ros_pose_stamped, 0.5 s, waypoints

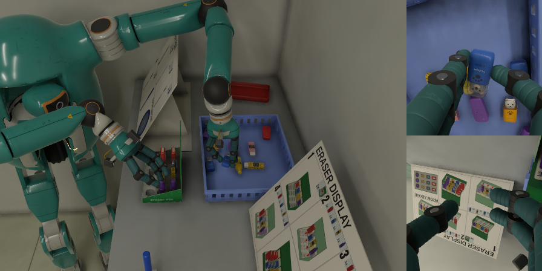R 457 228 149, 66 48 -58, -73 59 -34, 32, tips 0 -25 145, 12 24 146, -12 24 146. L 415 458 90, 11 15 -98, -61 -77 -19, 22, tips 0 25 144, 12 -12 156, -12 -15 157. Base. Camera 1104 35 862, -68 34 -65, 43 90 2
right_pose: {position: {x: 0.4567, y: 0.2281, z: 0.1486}, orientation: {x: -0.447, y: 0.767, z: 0.048, w: 0.458}}
right_gripper: {position: 0.0318}
right_thumb: {thumb_x: 0.0000, thumb_y: -0.0252, thumb_z: 0.1454}
right_index: {index_x: 0.0115, index_y: 0.0237, index_z: 0.1464}
right_middle: {middle_x: -0.0115, middle_y: 0.0236, middle_z: 0.1463}
left_pose: {position: {x: 0.4152, y: 0.4580, z: 0.0897}, orientation: {x: -0.940, y: 0.329, z: -0.028, w: 0.090}}
left_gripper: {position: 0.0216}
left_thumb: {thumb_x: 0.0000, thumb_y: 0.0252, thumb_z: 0.1442}
left_index: {index_x: 0.0115, index_y: -0.0115, index_z: 0.1564}
left_middle: {middle_x: -0.0115, middle_y: -0.0155, middle_z: 0.1570}
base: {forward: 0.0000, left: 0.0000, turn_left: 0.000}

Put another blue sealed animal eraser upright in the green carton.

right_pose: {position: {x: 0.4653, y: 0.2226, z: 0.1722}, orientation: {x: -0.340, y: 0.837, z: 0.148, w: 0.402}}
right_gripper: {position: 0.0350}
right_thumb: {thumb_x: 0.0000, thumb_y: -0.0268, thumb_z: 0.1454}
right_index: {index_x: 0.0115, index_y: 0.0253, index_z: 0.1463}
right_middle: {middle_x: -0.0115, middle_y: 0.0253, middle_z: 0.1463}
left_pose: {position: {x: 0.4343, y: 0.4246, z: 0.1171}, orientation: {x: -0.993, y: 0.061, z: -0.102, w: 0.029}}
left_gripper: {position: 0.0066}
left_thumb: {thumb_x: 0.0000, thumb_y: 0.0217, thumb_z: 0.1427}
left_index: {index_x: 0.0115, index_y: -0.0065, index_z: 0.1554}
left_middle: {middle_x: -0.0115, middle_y: -0.0183, middle_z: 0.1572}
base: {forward: -0.0004, left: -0.0001, turn_left: -0.001}
